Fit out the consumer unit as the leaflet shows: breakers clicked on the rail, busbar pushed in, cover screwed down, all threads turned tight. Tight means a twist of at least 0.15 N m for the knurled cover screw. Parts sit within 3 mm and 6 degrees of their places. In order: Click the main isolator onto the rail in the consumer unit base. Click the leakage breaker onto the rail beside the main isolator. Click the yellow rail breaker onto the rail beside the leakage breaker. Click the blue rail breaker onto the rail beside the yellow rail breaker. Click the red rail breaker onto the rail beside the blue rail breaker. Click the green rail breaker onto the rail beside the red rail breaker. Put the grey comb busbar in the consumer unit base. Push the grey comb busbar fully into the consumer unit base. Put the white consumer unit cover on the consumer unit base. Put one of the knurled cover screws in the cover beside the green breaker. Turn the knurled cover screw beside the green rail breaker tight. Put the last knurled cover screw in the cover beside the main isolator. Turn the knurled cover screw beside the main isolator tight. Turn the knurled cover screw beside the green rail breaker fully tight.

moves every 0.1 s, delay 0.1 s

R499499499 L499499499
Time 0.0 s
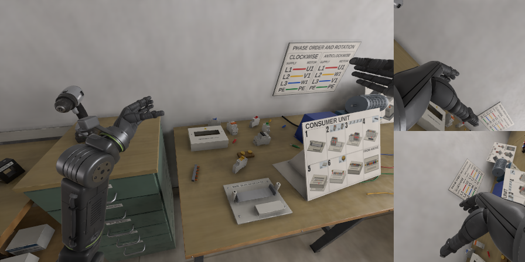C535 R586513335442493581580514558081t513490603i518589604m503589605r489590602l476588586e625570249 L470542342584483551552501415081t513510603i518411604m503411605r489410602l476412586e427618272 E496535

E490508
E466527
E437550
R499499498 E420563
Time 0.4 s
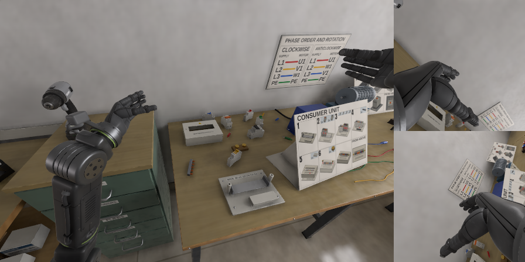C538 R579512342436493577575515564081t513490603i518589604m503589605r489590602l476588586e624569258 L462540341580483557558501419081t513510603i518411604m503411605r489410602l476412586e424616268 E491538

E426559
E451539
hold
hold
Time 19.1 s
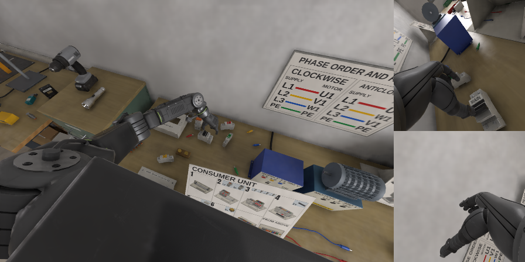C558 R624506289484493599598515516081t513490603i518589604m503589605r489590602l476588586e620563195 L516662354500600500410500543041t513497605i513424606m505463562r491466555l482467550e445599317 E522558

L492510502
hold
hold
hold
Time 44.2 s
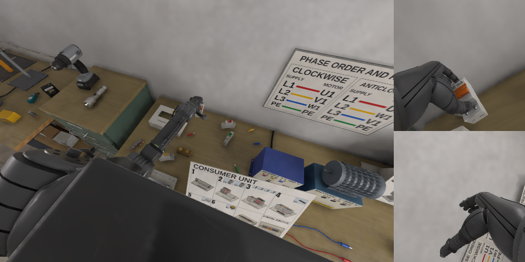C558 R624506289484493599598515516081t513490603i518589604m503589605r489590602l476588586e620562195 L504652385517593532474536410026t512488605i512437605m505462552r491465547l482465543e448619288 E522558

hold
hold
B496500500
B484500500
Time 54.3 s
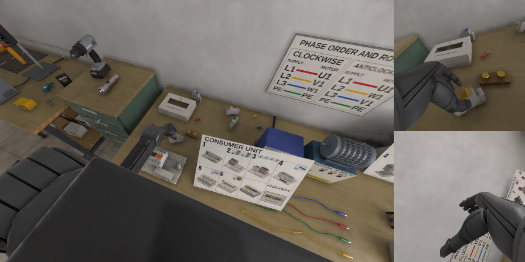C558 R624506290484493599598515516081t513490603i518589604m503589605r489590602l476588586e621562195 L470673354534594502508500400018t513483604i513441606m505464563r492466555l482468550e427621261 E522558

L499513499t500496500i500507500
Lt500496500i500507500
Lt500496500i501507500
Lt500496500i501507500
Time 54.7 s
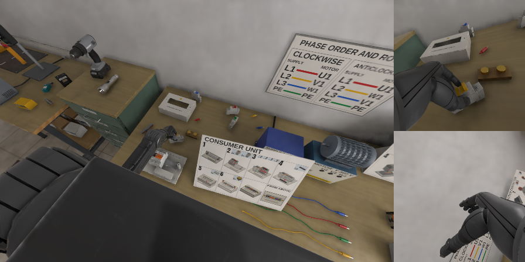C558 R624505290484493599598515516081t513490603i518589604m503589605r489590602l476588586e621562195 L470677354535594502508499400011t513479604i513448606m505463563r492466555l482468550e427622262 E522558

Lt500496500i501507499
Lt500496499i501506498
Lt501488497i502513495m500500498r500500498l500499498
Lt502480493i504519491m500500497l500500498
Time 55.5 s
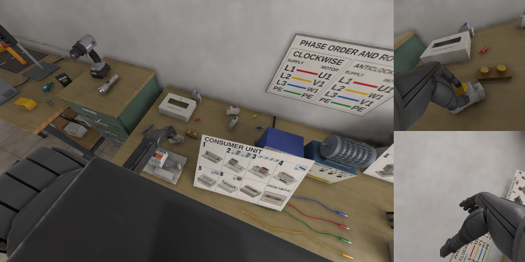C558 R624505290484493599598515516081t513490603i518589604m503589605r489590602l476588586e621562195 L470677354534594502508499400006t513477604i513452605m505463559r492466552l483467547e427622262 E522558

L498490500500504501500r500500498l500500498
L497481502501509501500
L496480503501521503500m500500498r500500498l500500498
L494484505501531503500
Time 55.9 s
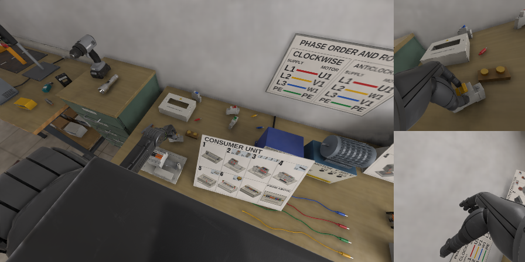C558 R624506290484493599598515516081t513490603i518589604m503589605r489590602l476588586e620562195 L469674354534594501503500400006t513476604i514452606m505463557r492466550l482467545e425621262 E522558

L493490507500540504500
L490494507500543504500m500500498r500499498l500499499
L488495508499545503500
L487496508498545502500
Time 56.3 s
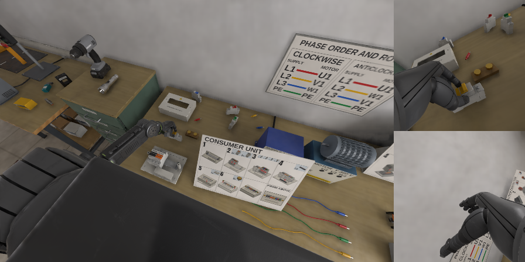C558 R624505290484493599598514516081t513490603i518589604m503589605r489590602l476588586e621562195 L468671356527596489462499407006t513476604i514452606m505463554r492466548l482467544e411612276 E522558

L487495509498545500500e500478546
L489495509497545498500
L491496509496545497500t503479493m500499499r499499499l500499499
L493499508496543496500
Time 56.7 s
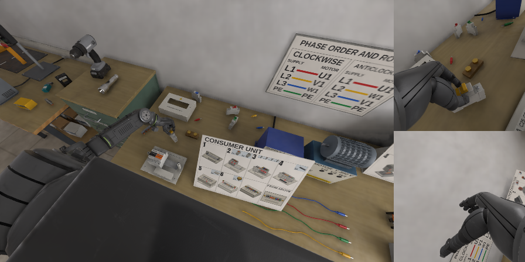C558 R624506289484493599598514516081t513490603i518589604m503589605r489590602l476588586e621563195 L464671358516595475423496436006t513476604i514452606m505463554r492465548l482466543e408603291 E522558

L495507506497535496500
L497514504498524497500
L499513501
L499508500499506500500
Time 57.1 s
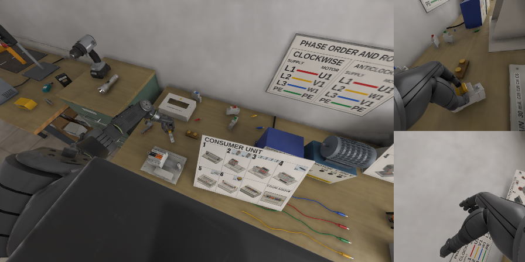C558 R624506289485493599598515516081t513490603i518589604m503589605r489590602l476588586e621563194 L462673359509594467406498467007t513476604i514452606m505462553r491465547l482465543e419603302 E522558

hold
L499500499
hold
L500499499
hold
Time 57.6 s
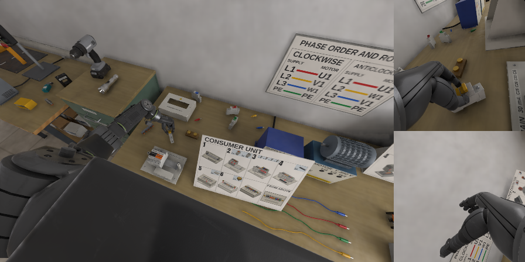C558 R624506289484493599598514516081t513490603i518589604m503589605r489590602l476588586e621563195 L462675360508594466405497470007t513476604i514452606m505462553r491465547l482465543e422603305 E522558

hold
L500499499
L501499499
Lt504478493i503521491r500499500
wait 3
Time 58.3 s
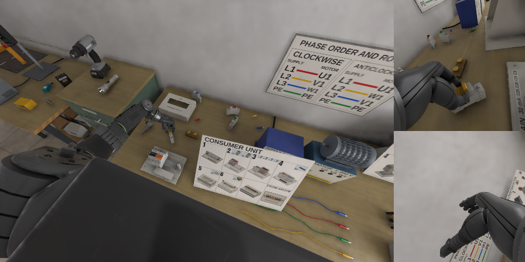C558 R624506289484493599598515516081t513490603i518589604m503589605r489590602l476588586e621563195 L462675360508594466405497470007t514476604i514452606m505462553r491464547l482465543e422603305 E522558

L498503499502499499500
L497507498503497499500
L497507498
L498504499502498499500
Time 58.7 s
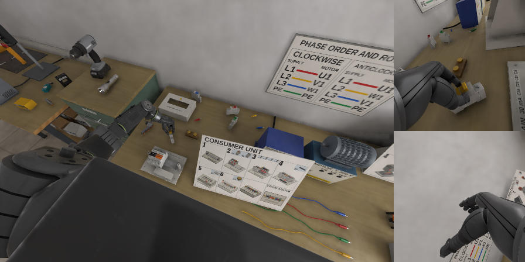C558 R624506289484493599598515516081t513490603i518589604m503589605r489590602l476588586e621563195 L462676360509594467405498469006t514476604i514451606m505462553r491464547l482465543e422603304 E522558

hold
hold
hold
Lt502484495i502517493
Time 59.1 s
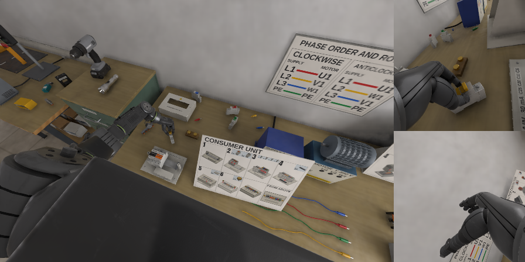C558 R624506289484493599598515516081t513490603i518589604m503589605r489590602l476588586e621563195 L462677360510594469405500468006t514476604i514451606m505462553r491464547l482465543e422604303 E522558

Lt500495499i500506498
Lt500501500i500499500
Lt500501500
Lt500501500i500498500
Lt500502500i500498500
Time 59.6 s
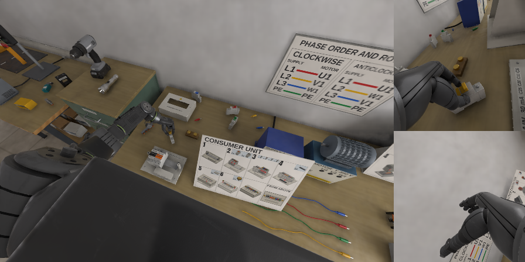C558 R624506289484493599598515516081t513490603i518589604m503589605r489590602l476588586e621563195 L462677360510594469405499468010t514478605i514449606m505462553r491464547l482465543e422604303 E522558

L500499499t500505499i500493499m500500501r500501501l500500501
Lt500510500i500488499m500499503l501502502
Lt499509500i499488499m500501504r500502505l500501504
Lt499504500m500500505r500501504l500501503
Lt499500500i499497500m500500505
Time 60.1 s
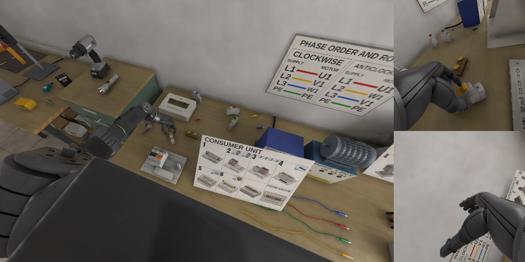C558 R624506289484493599598515516081t513490603i518589604m503589605r489590602l476588586e621563195 L462677360510594469405499468023t513486605i514439605m505462555r491465549l482467545e422604303 E522558

Lm500501504r500500502l500500503
Lt500499500m500501503
Lt500499500m500501502r500500502
Lr500500502l501500501
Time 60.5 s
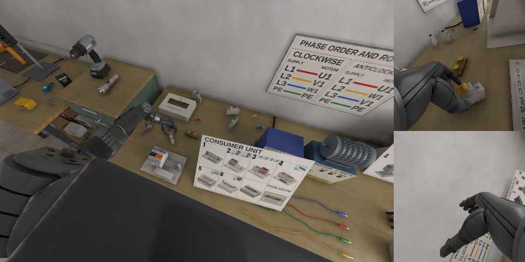C558 R624506289484493599598515516081t513490603i518589604m503589605r489590602l476588586e621563195 L462677360510594469405499468024t513486604i513436605m505463561r492466553l481467549e422604303 E522558

Ll501500501
Lm500500501r500500502
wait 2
L499488499
L499476499500499500500t500503500i500497500
L498469499501491502500t500509500i500492500
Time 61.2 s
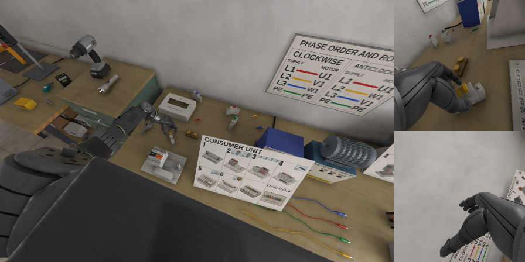C558 R624506289484493599598515516081t513490603i518589604m503589605r489590602l476588586e620563195 L462674359510594469405499468024t513486605i513435605m505463563r492466556l482467550e420603302 E522558

L498469499502481503500t500511500i500489500
L498476497503471504500i500492500
L499483497504465505500
L499488497504462505500
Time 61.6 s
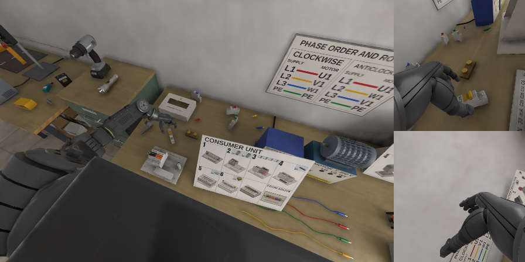C558 R624506289484493599598514517081t513490603i518589604m503589605r489590602l476588586e621563195 L461667360512596473414496449039t513496605i513425605m505463563r492466556l482467550e411602297 E522558

L500490497504460504500
L500491497504460503500
L501492497504459502500
L500492498504459502500
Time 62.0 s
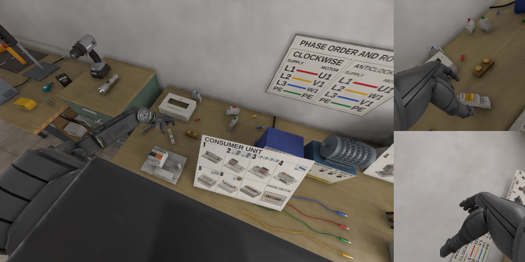C558 R624506289484493599598514516081t513490603i518589604m503589605r489590602l476588586e621563195 L461664359515597483443494418040t513497605i513425605m505463563r492466556l482467550e403600289 E522558

L499492498504458501500
L498492498503458500500
L497493498503458500500
L497495498503458499500
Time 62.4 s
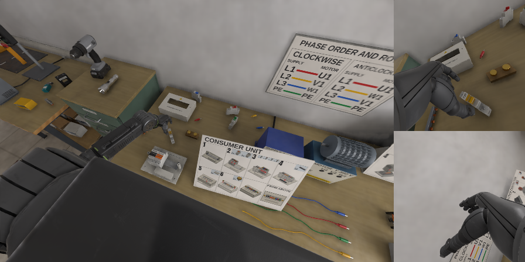C558 R624506290484493599598514516081t513490603i518589604m503589605r489590602l476588586e621563195 L462662359519598494484497401040t513497605i513425605m505463563r492466556l482467550e405606279 E522558

L497499498502460499500
L498507498502469500500
L499514498501479500500
L499515498
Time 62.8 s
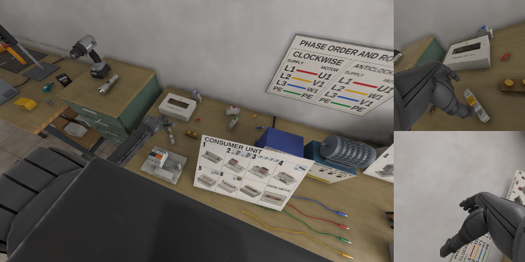C558 R624506290485493599598515516081t513490603i518589604m503589605r489590602l476588586e620563195 L461662360521598506525500403040t513497605i513425605m505463563r492466556l482467550e418617270 E522558

hold
hold
hold
L500500499
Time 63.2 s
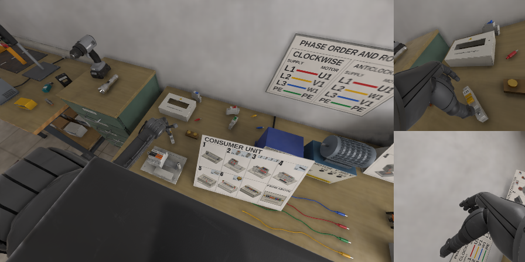C558 R624506290484493599598515516081t513490603i518589604m503589605r489590602l476588586e621563195 L461665359520598507529500404040t513497605i513425605m505463563r492466556l482467550e420618268 E522558

hold
L500501500
L500511500500498500500
L500522501499496500500t500497500i500502500
L500530501499496500500t500495500i500504500
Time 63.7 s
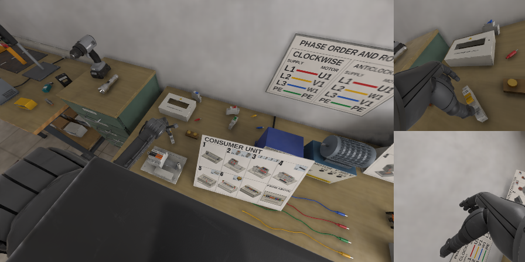C558 R624506290484493599598515516081t513490603i518589604m503589605r489590602l476588586e621563195 L461666359520598507530500405040t513497605i513425605m505463563r492466556l482467550e421618268 E522558

L500531501t500495500i500504500
L500523500t500496500i500504500
L499513499t500497500i500505500
Lt500497500i500505500
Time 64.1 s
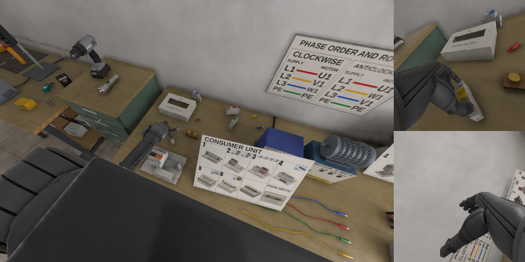C558 R624506290484493599598515516081t513490603i518589604m503589605r489590602l476588586e620563195 L461675360520598506533499406033t513491604i513429605m505463563r492466556l482467550e425620268 E522558

Lt500496500i500505500
Lt500496500i500505500
Lt500501500i500502500
Lt500493499i500508499m500500499r500500499
Lt501485498i502515497m500500497r500500497l500500498
Lt501478496i502521495
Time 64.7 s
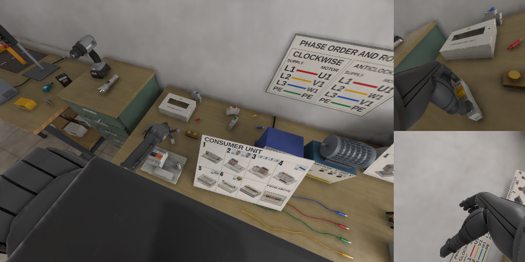C558 R624506290484493599598515516081t513490603i518589604m503589605r489590602l476588586e620563195 L461676360520598506533499406028t513489604i513434605m505463562r492466555l482467550e426620268 E522558

Lm500500497
Lt501477495i502521495m500500497r500500498l501500498
Lr500500498
Lm500500497r500500498l501500498
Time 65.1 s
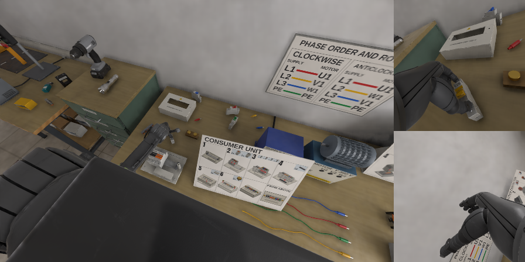C558 R624506289484493599598515516081t513490603i518589604m503589605r489590602l476588586e621563195 L461676360520598506533499406025t512488604i512436605m505463558r492466552l482467547e426620268 E522558

hold
L499500500m500500498r500500498l500500498
L498500501i503522495m500500498r500500498
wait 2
Lm500499498r500499499l500499499
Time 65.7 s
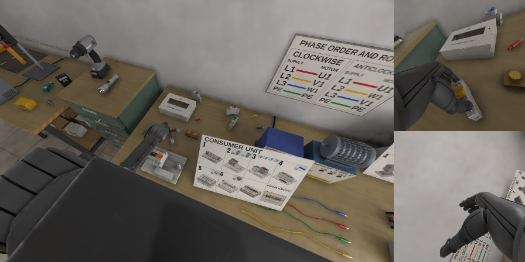C558 R624506290484493599598515516081t513490603i518589604m503589605r489590602l476588586e620563195 L461676360520598506533499406025t512487604i513436605m505463554r492466549l482467544e425620269 E522558

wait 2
L499489497501501501500
L499478492502503502500r500499499l500499499
L499470476506510504500
L499468459510518507500e462485465
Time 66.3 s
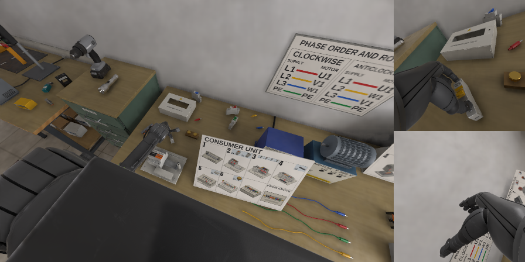C558 R624506290484493599598515516081t513490603i518589604m503589605r489590602l476588586e620563195 L461673359518598507532501405026t512487604i513435605m505462553r492465548l482465543e423620266 E522558

L498468444511526508500
L498469437510530507500
L498470435504532504500
L499471436497533501500
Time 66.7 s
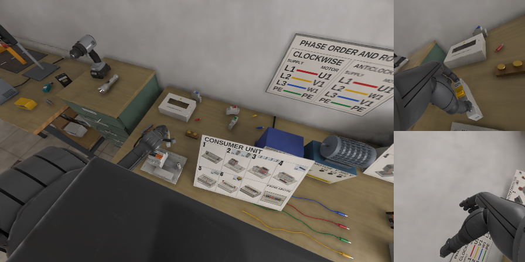C558 R624506289484493598598514517081t513490603i518589604m503589605r489590602l476588586e621563195 L460664345514598514510512401026t512487604i513435605m505462552r492465547l482465543e411614256 E522558

L499476439491533498500
L500483444487531496500
L500501457488524496500t503480496r499499499
L500518472491515497500
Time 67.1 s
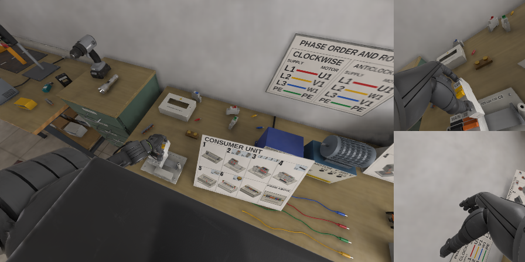C558 R624506290484493599598514517081t513490603i518589604m503589605r489590602l476588586e621563195 L460656326516599504476508403025t512486604i513435605m505462552r492465547l482465543e392596253 E522558

L500529486495508498500
L499531494
L499523497e504507503
Le503504503
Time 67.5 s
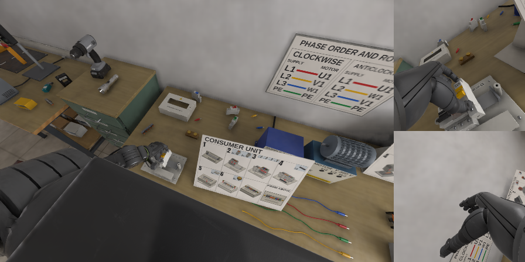C558 R624506290484493599598514516081t513490603i518589604m503589605r489590602l476588586e621562195 L460663319519598494463501407026t513487604i513435605m505462552r491464547l482465543e388592257 E522558

L499505499
hold
hold
hold
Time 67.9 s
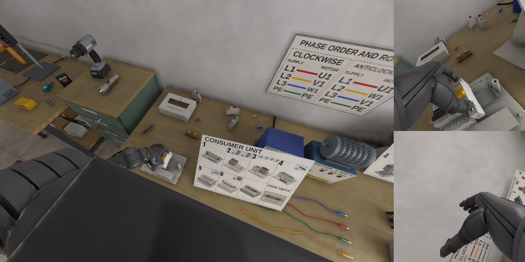C558 R624505290484493599598514516081t513490603i518589604m503589605r489590602l476588586e621562195 L460666319519598494463501407026t513487604i513435605m505462552r491464547l482465543e389593257 E522558

L498503501501501504500
L496507502501502508500
L496513502501502508500
L496516502500502506500
L498514502
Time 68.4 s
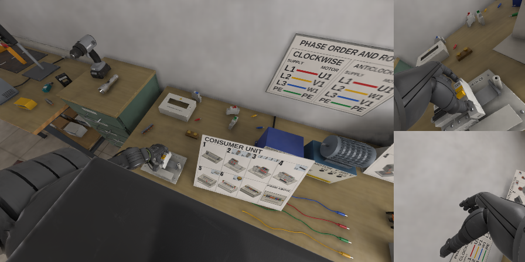C558 R624506290484493599598515516081t513490603i518589604m503589605r489590602l476588586e621562195 L459669319512599494461499408026t513487604i513435605m505462552r491464547l482465543e390595258 E522558

L499510501500501502500t501479495
L499506500
L499504498
hold
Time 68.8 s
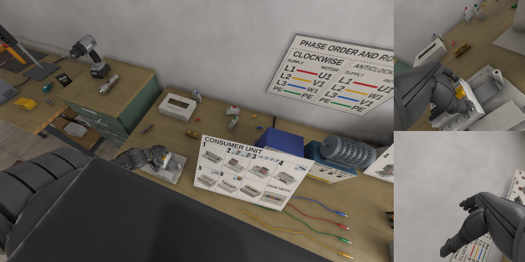C558 R624506290484493599598515516081t513490603i518589604m503589605r489590602l476588586e621562195 L458672320510599494460498408026t513487604i513435605m505462552r491464547l482465543e392597258 E522558

L499502499
L499503500
L499504500
L500504500
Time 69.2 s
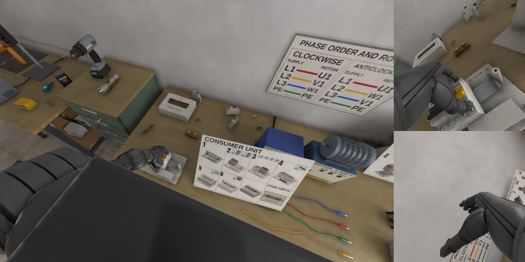C558 R624506290484493599598515516081t513490603i518589604m503589605r489590602l476588586e621562195 L458673320510599494460498408026t513487604i513435605m505462552r491464547l482465543e392597258 E522558

L500504499
hold
L499503499
hold
L499503499
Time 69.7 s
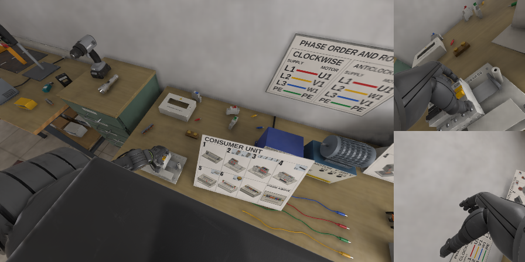C558 R624506290484493599598515516081t513490603i518589604m503589605r489590602l476588586e621562195 L458674320510599494460499408026t513487604i512435605m505462552r491464547l482465543e392597259 E522558

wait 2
L499501499t500489498i501511498
L499500499t500501500i500501500
Li500499500
Lt500502500i500499500
Lt500502500i500499500
Lt500503500i500498500
Lt500507500i500492500m500501504r500501503l500501503
Lm500502506
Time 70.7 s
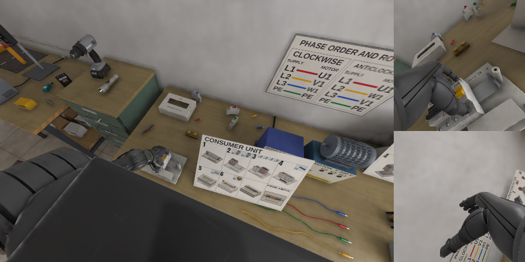C558 R624505290484493599598515516081t513490603i518589604m503589605r489590602l476588586e621562195 L458674320510599494460498408031t513491604i512432605m505462553r491464547l482465543e392597258 E522558

Lt500504500i500495500m500502506r500502506l501502505
Lt500500501i501500500m500500505r500501503l500501502
L500501500i500502500m500499504l501502503
L500502500t500499500r500500502
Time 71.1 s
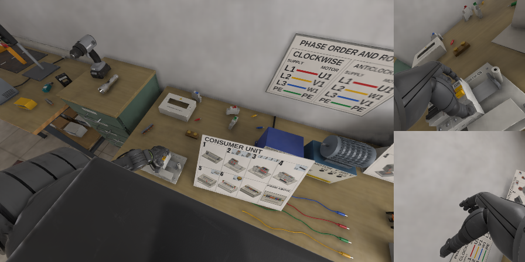C558 R624506290484493599598515516081t513490603i518589604m503589605r489590602l476588586e621562195 L458674320510599494460498408038t512496604i513426605m505464560r491466552l482467547e392597258 E522558

L499503500m500500502l501501502
hold
L499499499r500500502
L499497499l500499501
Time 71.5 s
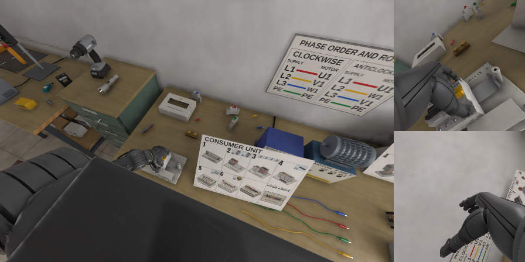C558 R624506290484493599598515516081t513490603i518589604m503589605r489590602l476588586e621562195 L458674320510599494460499408037t512495604i512427605m505464562r491466554l482468549e392598258 E522558

hold
L499497500
hold
hold
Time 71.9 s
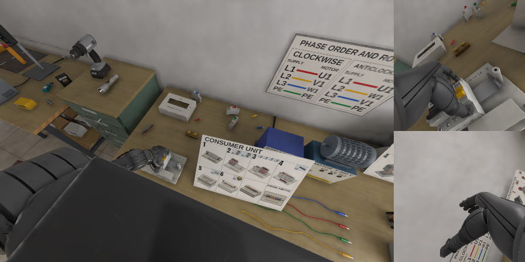C558 R624506290484493599598515516081t513490603i518589604m503589605r489590602l476588586e621562195 L458673320510599494460498408037t512495604i512427605m505464562r491466555l482467550e392597258 E522558

hold
L500498499
L500489499
L500478501501499500500t500502500i500497500
L503469511505494500500
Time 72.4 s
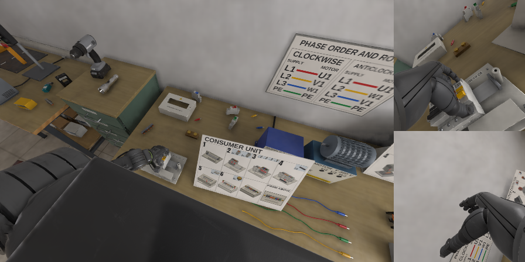C558 R624506290484493599598515516081t513490603i518589604m503589605r489590602l476588586e621562195 L458672320510599494460498408037t512495604i512427605m505464562r491466555l482467550e391596258 E522558

L507465523511489500500
L512469537516482500500
L515475548520477499500e546545481
L517479555519474498500e558551489
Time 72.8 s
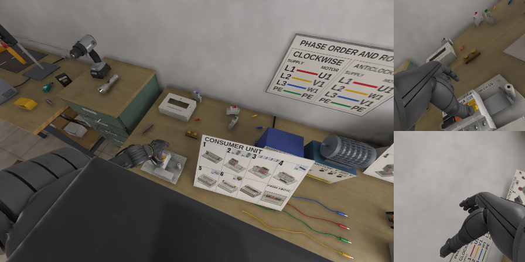C558 R624505290484493599598514516081t513490603i518589604m503589605r489590602l476588586e621562195 L460663326510599504469506405040t512496604i512424605m505464562r491466555l482467550e394599255 E522558

L518482558517474497500e565549499
L519483558513474496500e566544511
L518484555509476495500
L516486547506480495500
